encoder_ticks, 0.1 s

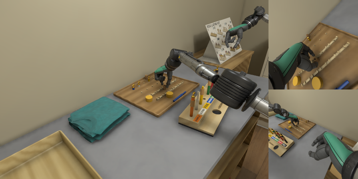R joints 138 64 -90 64 130 -84 -1, 613 -344 193, -19 54 -82, 94 35 1, 11, tips 15 29 125, 15 65 126, 6 43 74, -10 41 66, -21 39 59. L joints 134 8 -117 46 104 -55 28, 789 47 41, 1 1 -100, -98 18 0, 14, tips 15 -26 125, 15 -67 126, 6 -43 74, -10 -40 66, -21 -40 59. Torso joints 71. Base. Camera 256 735 489, 66 -57 -48, -68 -73 -7
3621,2771,1019,2776,3527,1088,2039,11,15,29,125,15,65,126,6,43,74,-10,41,66,-21,39,59,3567,2136,719,2568,3235,1426,2362,14,15,-26,125,15,-67,126,6,-43,74,-10,-40,66,-21,-40,59,71,0,0,2048

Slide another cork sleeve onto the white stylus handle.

3621,2771,1018,2777,3527,1088,2039,11,15,29,125,14,66,125,6,43,74,-10,41,65,-21,39,59,3563,2140,717,2577,3229,1433,2369,14,15,-26,125,15,-67,126,6,-43,74,-10,-40,66,-21,-40,59,71,0,0,2048
